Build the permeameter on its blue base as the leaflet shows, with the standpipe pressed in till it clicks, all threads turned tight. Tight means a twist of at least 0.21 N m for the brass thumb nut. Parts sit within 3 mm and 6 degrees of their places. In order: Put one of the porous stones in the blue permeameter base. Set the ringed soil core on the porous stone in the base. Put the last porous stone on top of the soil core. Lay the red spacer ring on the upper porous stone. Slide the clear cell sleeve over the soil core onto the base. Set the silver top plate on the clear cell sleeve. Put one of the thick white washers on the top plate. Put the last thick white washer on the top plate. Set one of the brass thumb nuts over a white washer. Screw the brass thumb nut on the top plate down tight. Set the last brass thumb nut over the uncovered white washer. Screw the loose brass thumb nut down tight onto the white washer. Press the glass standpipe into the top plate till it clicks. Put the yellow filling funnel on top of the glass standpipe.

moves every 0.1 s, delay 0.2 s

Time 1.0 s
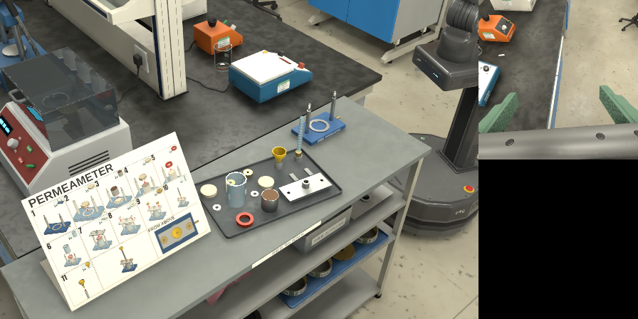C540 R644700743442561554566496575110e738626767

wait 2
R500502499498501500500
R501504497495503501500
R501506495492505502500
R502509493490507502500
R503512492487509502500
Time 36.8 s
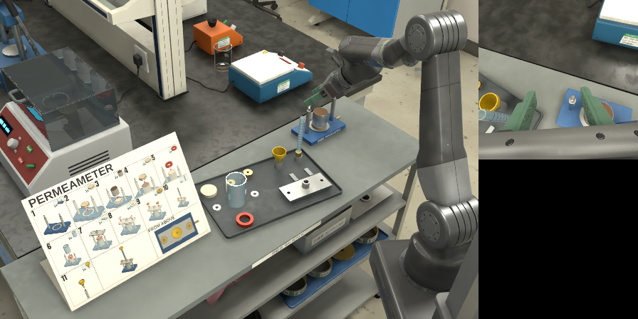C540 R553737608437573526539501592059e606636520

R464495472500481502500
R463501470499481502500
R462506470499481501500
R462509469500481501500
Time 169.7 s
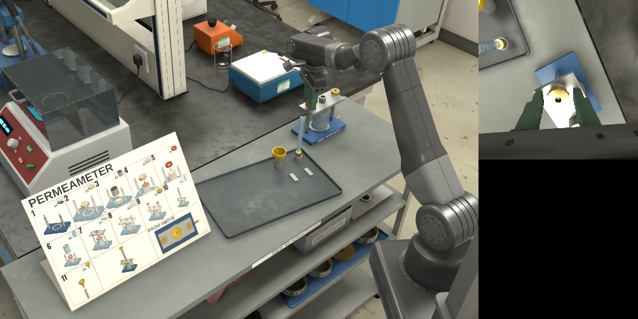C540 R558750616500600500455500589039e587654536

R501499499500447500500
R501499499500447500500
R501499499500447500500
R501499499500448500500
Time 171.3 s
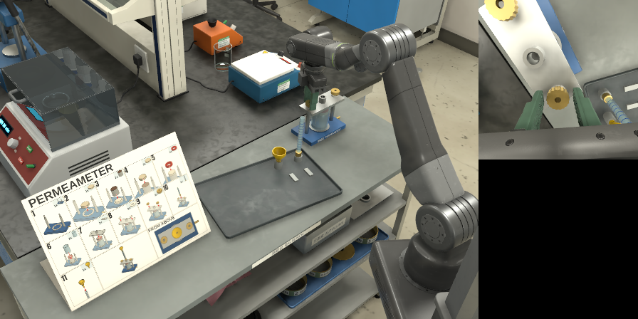C540 R558750616500600500546500411039e587654536

R501499499501447500500
R501499499500447500500
R501499499500447500500
R501499499500451500500
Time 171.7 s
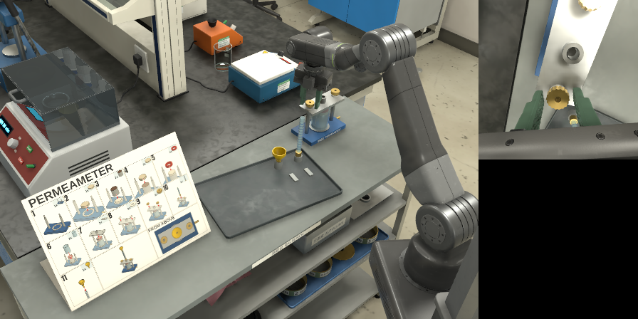C540 R558750616500600500595500469039e587654536

R501499499500469500500
R501499499500488500500
hold
R501499499500500501482
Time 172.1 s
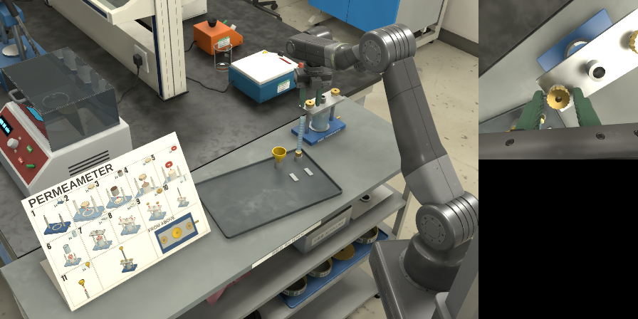C540 R558750616500600500599500516039e587654536

hold
R502499499500501500500
R501499499
R501499499500504500500
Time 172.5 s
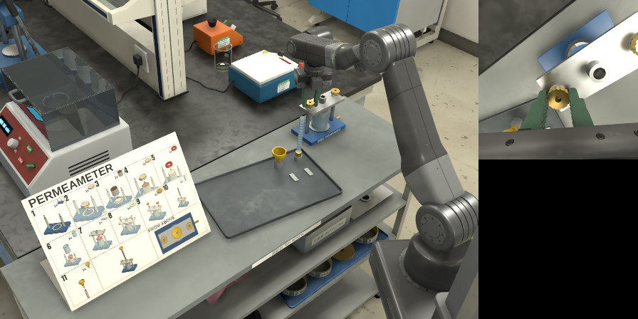C540 R558750616500600500599500516027e587654536

R501499499500522500494
R501499499500541500500
R501499499500550500500
R501499499500553500500
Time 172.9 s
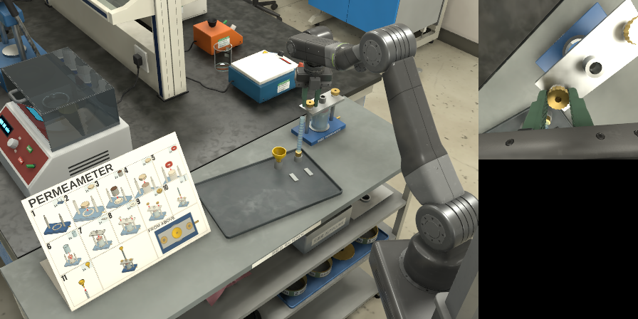C540 R558750616500600500599500485027e587654536

R501499499500553500500
R502499499500553500500
R502499499500553500500
R502499499500553500500
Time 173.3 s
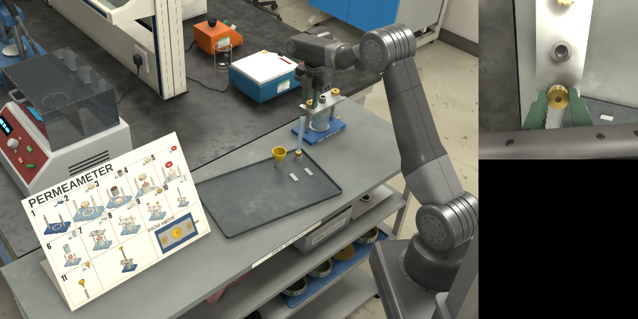C540 R557750616500600500559501420027e587653536

R502499499500553500500
R502499499500553500500
R502499499500553500500
R502499499500553500500
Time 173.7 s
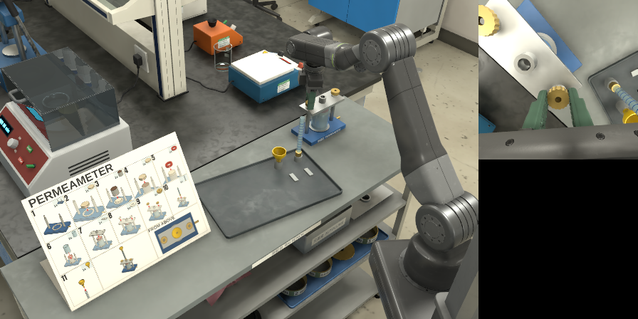C540 R557750616500600501485501401027e587654536

R502499498500553500500
R502499498500553501500
R502499498500553501500
R502499498499553500500
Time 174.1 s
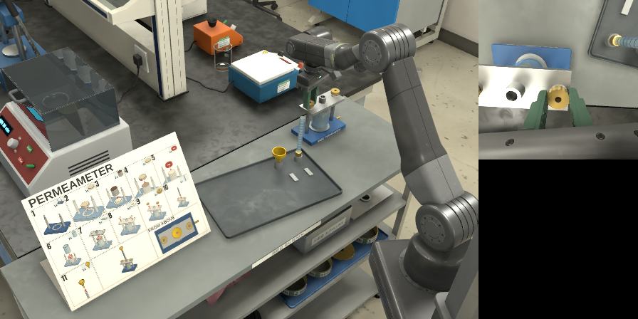C540 R557750616500600501419500441027e587653536

R501499498499553500500
R501499498500553501500
R501499498500553501500
R501499498500553501500
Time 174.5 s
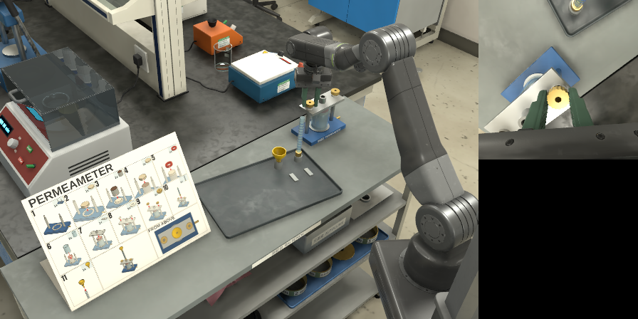C540 R558750616500600501401500515027e587654536

R501499498500553501500
R501499498500553501500
R501499498500553501500
R501499498500553501500
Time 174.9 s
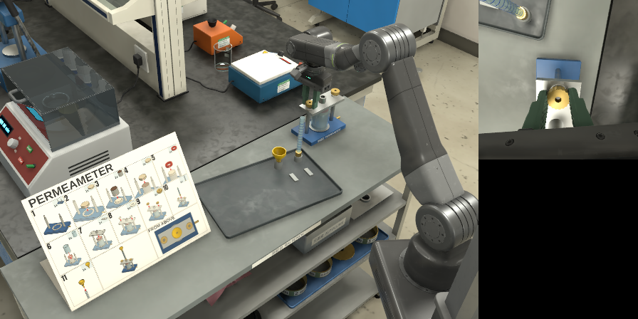C540 R558750616500600500441500581027e587654536

R501499499500553501500
R501499499500553501500
R501499499500553500500
R501499499500549500512
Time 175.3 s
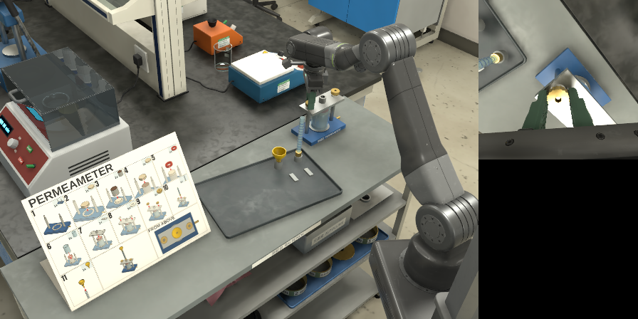C540 R558750616500600500515500599027e587654536

R501499499500531500500
hold
hold
hold
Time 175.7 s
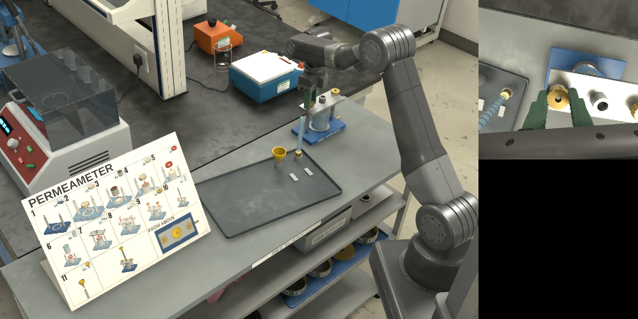C540 R558750616500600500559500581028e587654536

hold
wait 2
R501499499500479501500
R501499499500457501500
R501499499500448500500
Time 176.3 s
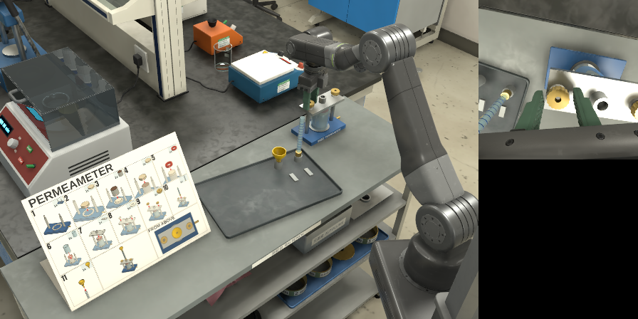C540 R558750616500600500555500583039e587654536

R501499499500447500500
R501499499500447500500
R501499499501447500500
R501499499501447500500
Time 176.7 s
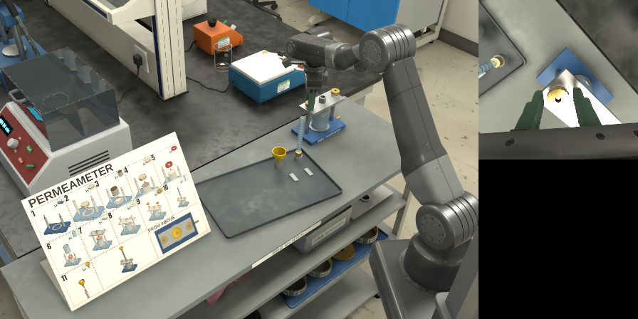C540 R558750616500600500482500598039e587654536

R501499499500447500500
R501499499500447500500
R501499499500447500500
R501499499500447500500
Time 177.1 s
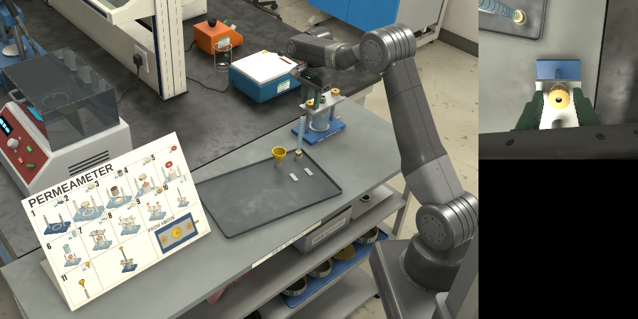C540 R558750616500600500418500557039e587654536

R501499499500447500500
R501499499500448500500
R501499499500448500500
R501499499500447500500
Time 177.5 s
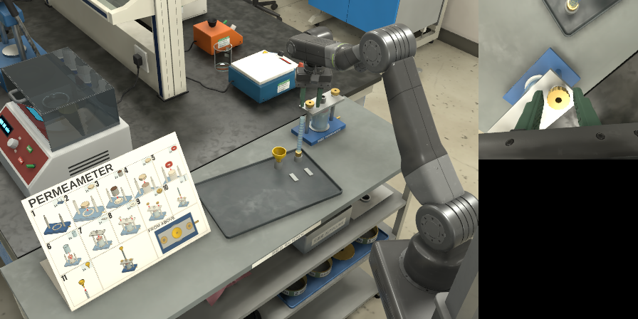C540 R558750616500600500402500482039e587654536

R501499499500447500500
R501499499500447500500
R501499499501447500500
R501499499501447500500
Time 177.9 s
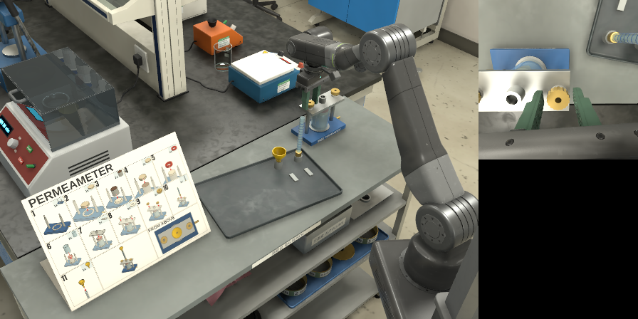C540 R558750616500600500443500418039e587654536

R501499499500447500500
R501499499500447500500
R501499499500447500500
R501499499500447500500
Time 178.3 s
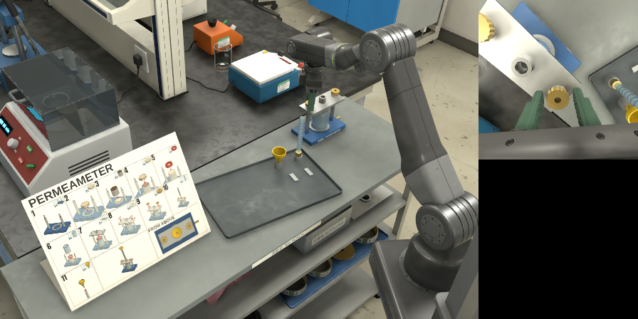C540 R558750616500600500518500402039e587654536

R501499499500448500500
R501499499501448500500
R501499499501447500500
R501499499500447500500
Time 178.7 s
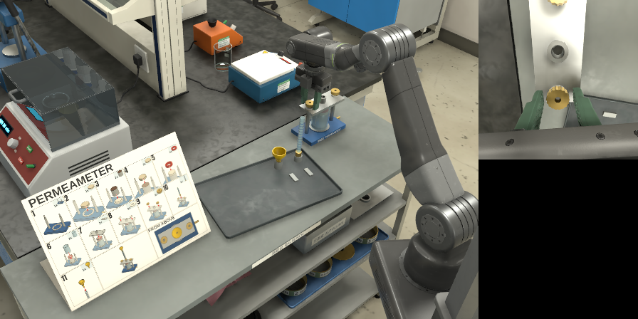C540 R558750616500600500582500443039e587654536

R501499499500451500500
R501499499500469500500
R501499499500488500500
hold
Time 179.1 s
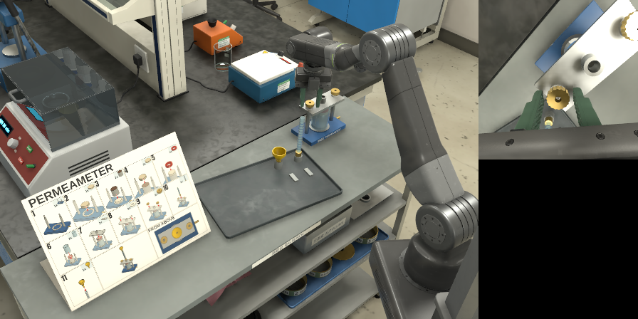C540 R558750616500600500599500512039e587654536

R501499499500500501482
hold
hold
hold
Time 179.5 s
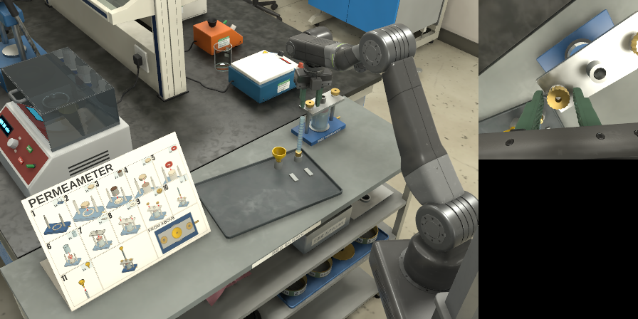C540 R558750616500600500599500516039e587654536

hold
hold
R501499500500504500500
R501499500500522500494
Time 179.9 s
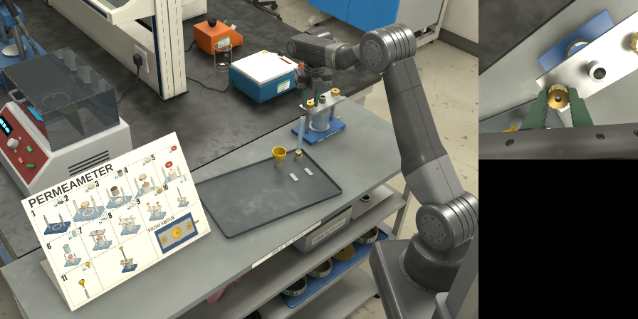C540 R558750616499600500599501516027e587654536

R501499500500542500500
R501499499500551500500
R501499499500553500500
R501499499500553500500
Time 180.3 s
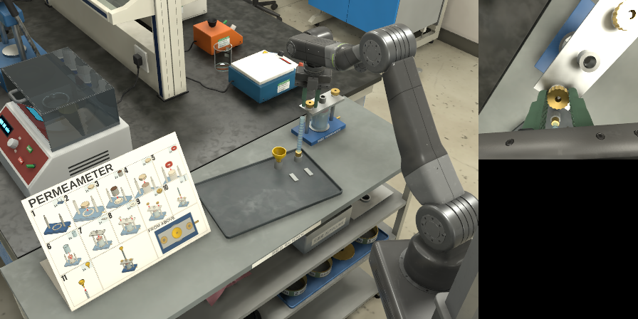C540 R557750616499600500594501466027e587654536

R501499499500553500500
R502499499500553500500
R502499499500553500500
R502499499500553500500
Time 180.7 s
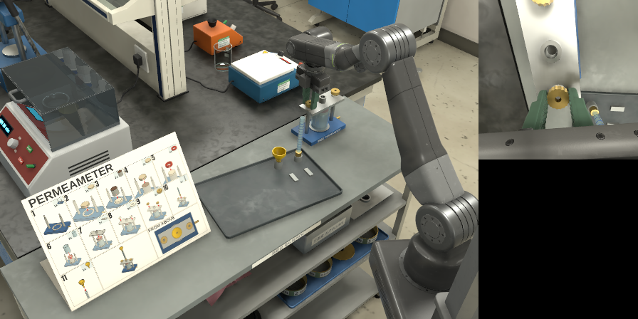C540 R557750616500600501543501410027e587654536

R502499499500553500500
R502499499500553500500
R502499499500553501500
R502499498500553501500
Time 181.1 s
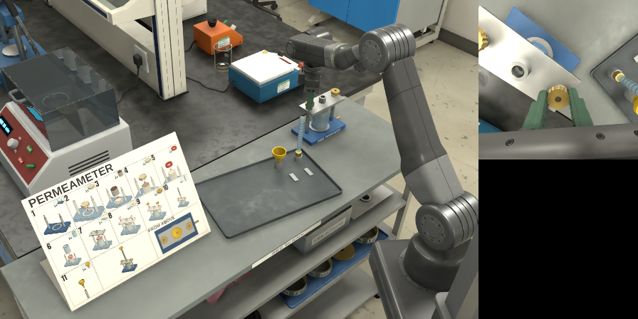C540 R557751616500600501466501406027e587654536

R502499498500553500500
R502499498499553500500
R501499498499553500500
R501499498499553501500
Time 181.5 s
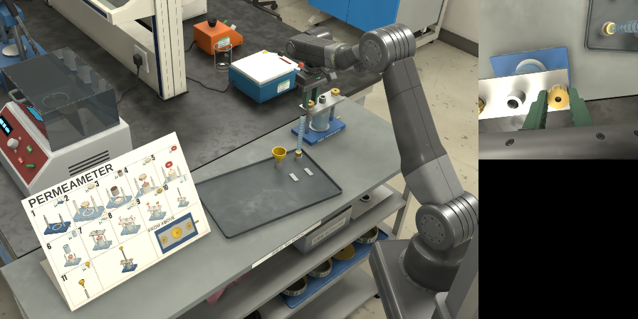C540 R557751616500600501409500458027e587654536

R501499498500553501500
R501499498500553501500
R501499498500553501500
R501499498500553501500
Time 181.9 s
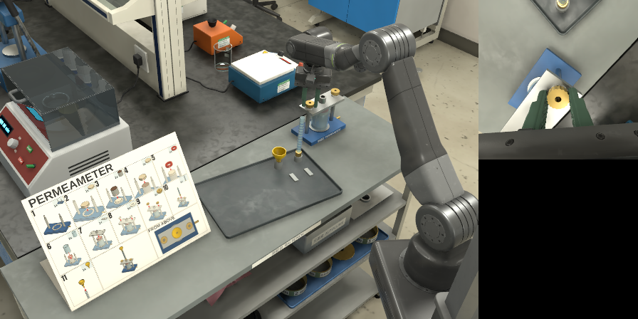C540 R558751616500600501406500534027e587654536

R501499498500553501500
R501499498500553501500
R500499498500553501500
R500499498500553501500
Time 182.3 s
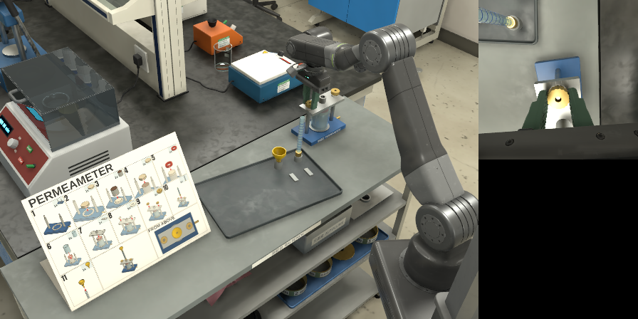C540 R558751616500600500458500591027e587654536

R500499499500553501500
R500499499500553501500
R500499499500549501512
R500499499500531500500
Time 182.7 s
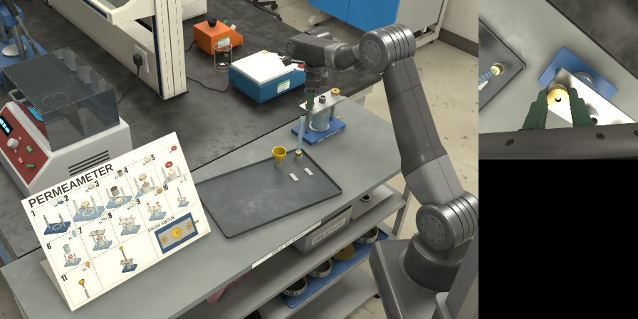C540 R558751616500600500534500594027e587654536

R500499499500512500500
hold
hold
hold
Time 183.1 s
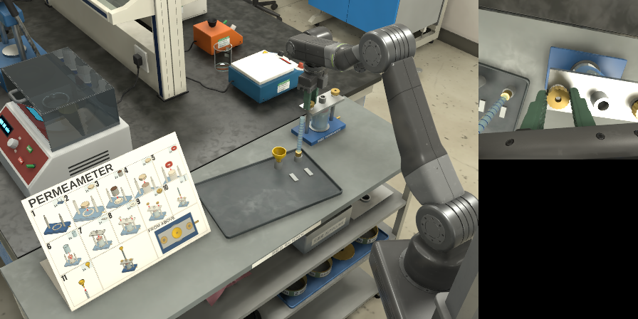C540 R557751616500600500559500581039e586654536

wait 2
R502499499500478501500
R502499499500456500500
R501499499501448500500
R500499499500447500500
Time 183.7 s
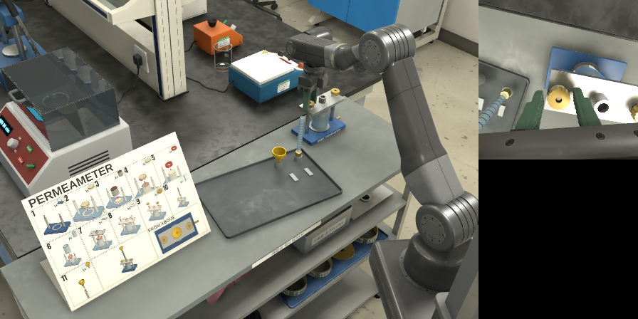C540 R558751616500600500540500592039e587654536

R501499499500447500500
R501499499500447500500
R502499499500447500500
R501499499500447500500
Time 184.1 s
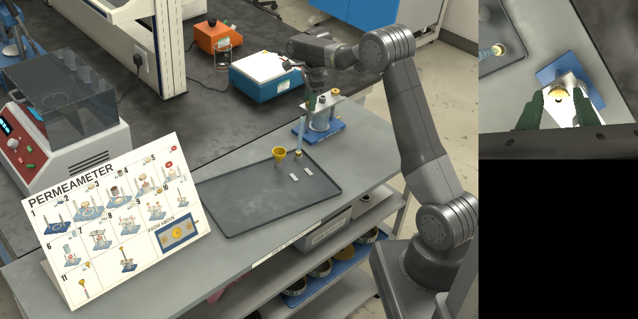C540 R558751616500600500464500593039e587654536

R501499499500447500500
R501499499500447500500
R501499499500448500500
R501499499500448500500
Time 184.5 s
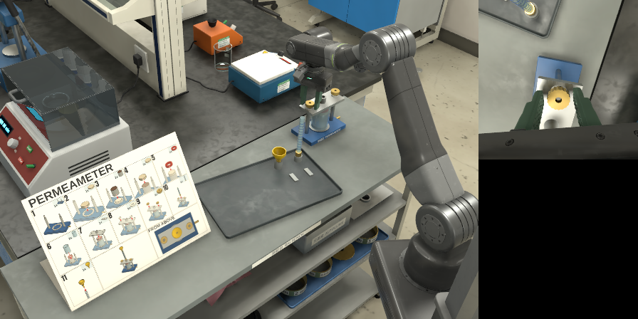C540 R558751616500600500408500540039e587654536

R501499499500447500500
R501499499500447500500
R501499499500447500500
R501499499500447500500
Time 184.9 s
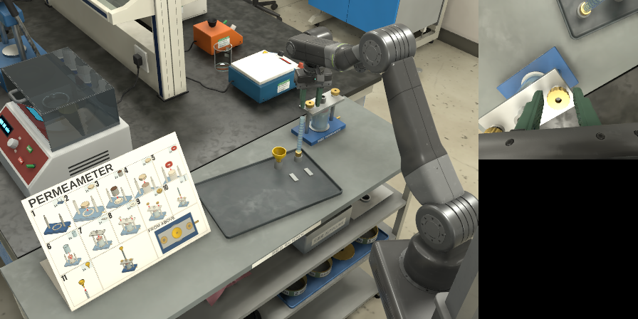C540 R558751616500600500407500464039e587654536

R501499499500447500500
R501499499500447500500
R501499499500447500500
R501499499500447500500
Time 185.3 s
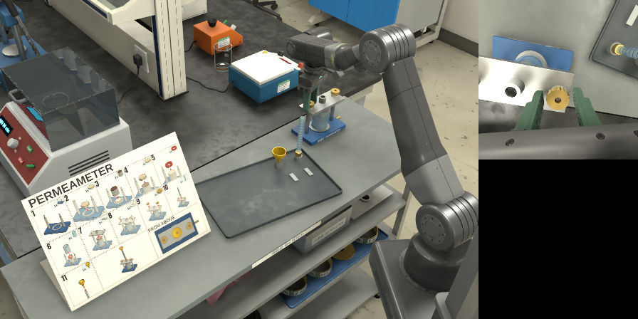C540 R558751616500600500460500408039e587654536

R501499500500447500500
R501499500500448500500
R502500499500448500500
R501499499501451501500
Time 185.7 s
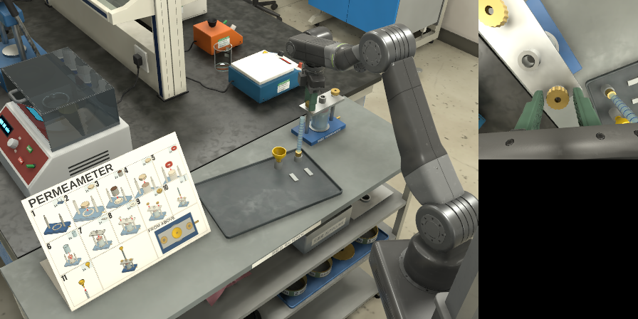C540 R558751616500600500536500407039e587654537

R501499499501469501500
R501499499500488500500
R501499499
R501499499500500500461
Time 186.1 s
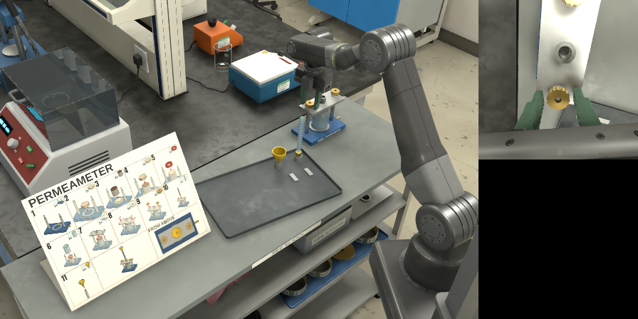C540 R558751616500600500581501441039e587654536

hold
hold
hold
hold
hold
